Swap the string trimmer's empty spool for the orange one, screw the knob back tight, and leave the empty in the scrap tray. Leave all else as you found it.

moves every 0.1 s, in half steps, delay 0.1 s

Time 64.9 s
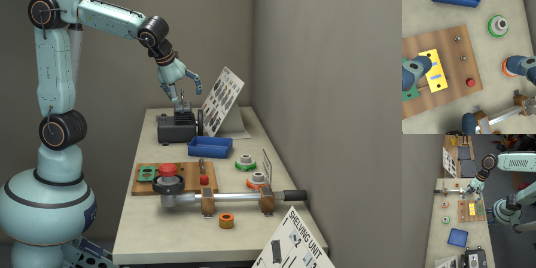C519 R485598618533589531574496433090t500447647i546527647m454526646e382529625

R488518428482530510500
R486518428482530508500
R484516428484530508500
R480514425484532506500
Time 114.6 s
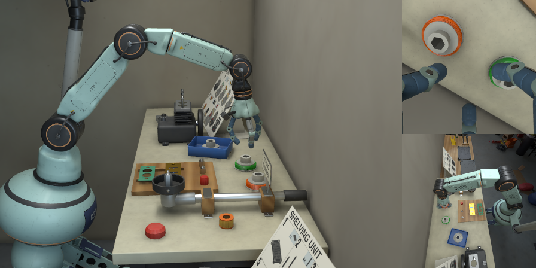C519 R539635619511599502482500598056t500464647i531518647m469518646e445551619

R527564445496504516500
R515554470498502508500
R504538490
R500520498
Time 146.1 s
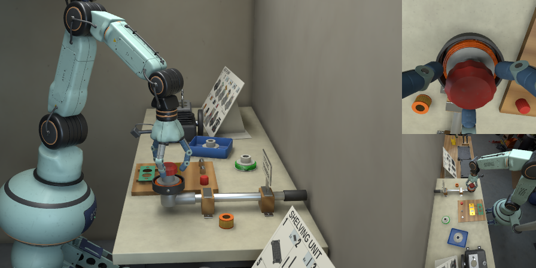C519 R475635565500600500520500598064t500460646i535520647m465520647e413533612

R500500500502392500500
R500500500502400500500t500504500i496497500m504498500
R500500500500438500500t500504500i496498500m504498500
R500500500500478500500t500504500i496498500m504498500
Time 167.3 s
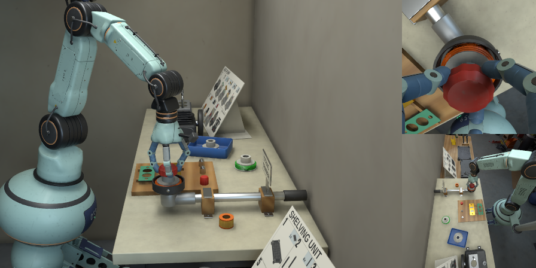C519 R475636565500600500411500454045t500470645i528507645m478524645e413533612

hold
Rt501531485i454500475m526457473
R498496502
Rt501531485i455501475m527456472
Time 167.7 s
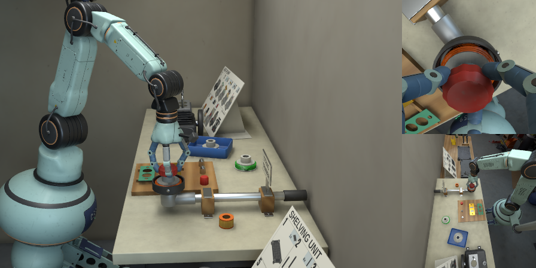C519 R475636565500600500411500454045t500470645i527509645m476523646e413533612

R498496502500508500500
R498496502500518500500t501531485i455502475m527455472
R498496504500530500500
R498496504500532500500
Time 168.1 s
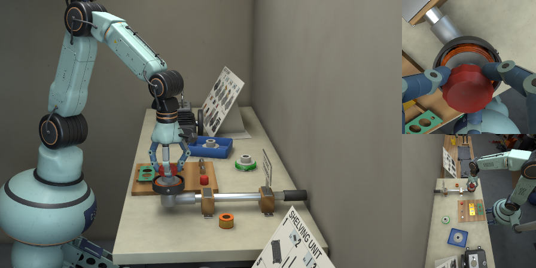C519 R475636565500600500409500458045t500470645i527509645m475523646e413533612

R498496502500528500500t501530485i454503475m526454471
R498496504500520500500t501530485
Rt501530485
Rt501530485
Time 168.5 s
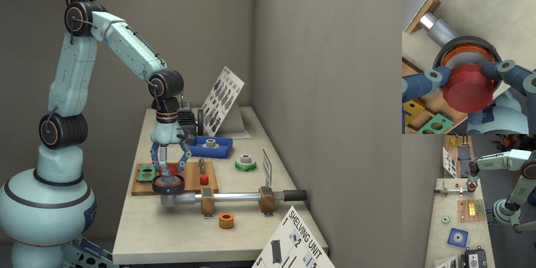C519 R475636565500600500404500471045t500470645i527509645m476523646e413533612

Rt501530485i454503474
Rt501524490i460496479m528463476
R498496504500506500500t500508498i486500496m511489496
Rt500499500i501501500m499501500
R498494502500506500500t500497500i502502500m497501500
R498494502500502500500t500495500i502503500m494501500
R498484502t500486500i512511500m486503500
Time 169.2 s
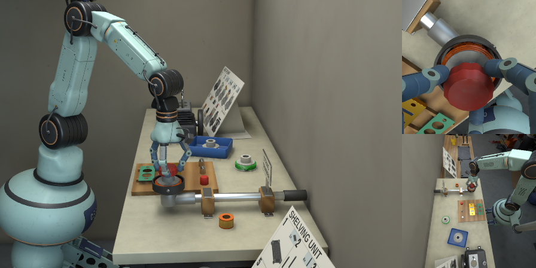C519 R475635565500600500404500472052t500467646i531509646m474525646e413533612

R498470502i513513500m487500501
R496444502498502498500t500492500i508511500m491498500
R490422506496502494500i501505500m496497500
R472414517492500488500t500500501
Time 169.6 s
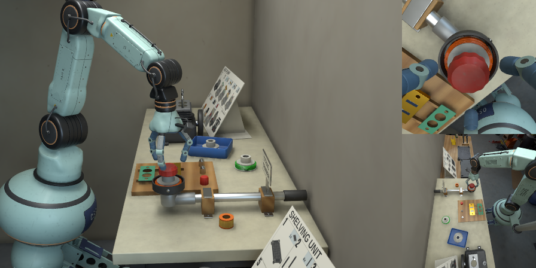C519 R474626565501600499404501473076t500454646i542522646m461525646e410532614

R453418529488500482500
R443426534487500478500
R445436535487500476500i499500500
R459456525490500482500
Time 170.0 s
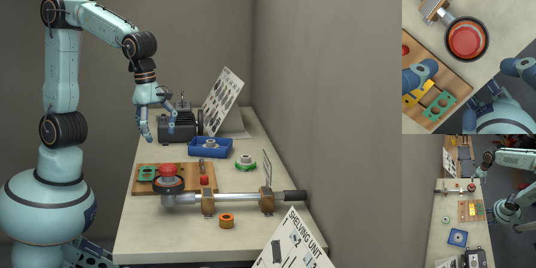C519 R466610570514599491405511472076t500454647i541523646m461523646e390529629

R476474515494500490500
R492490506
R498496500498500500500
hold
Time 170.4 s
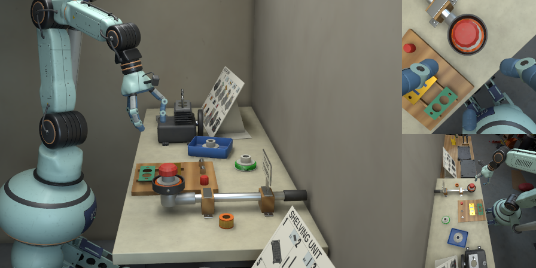C519 R460603574524596486406519471076t500454647i540523646m461523646e379531639

hold
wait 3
R500502500
hold
hold
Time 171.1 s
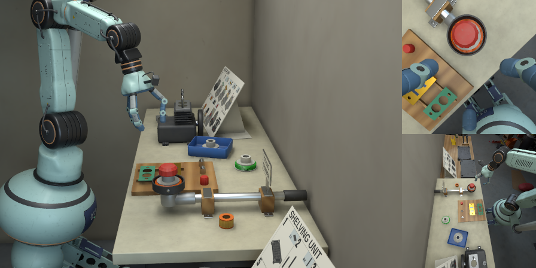C519 R460603574524596485406519471076t500454647i540523646m461523646e379531639

hold
hold
hold
hold
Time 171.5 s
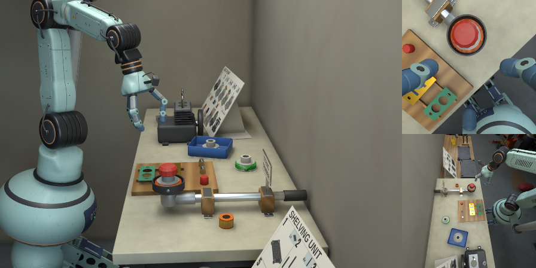C519 R460603574524596485406519471076t500454647i540523646m461523646e379531639

hold
hold
hold
hold
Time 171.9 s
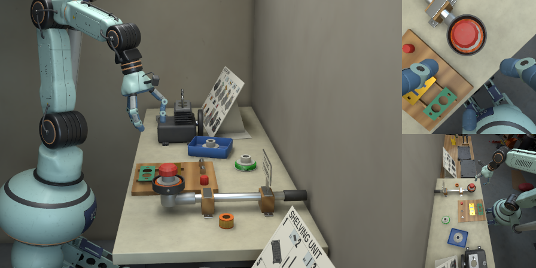C519 R460603574524596485406519471076t500454647i540523646m461523646e379531639

done
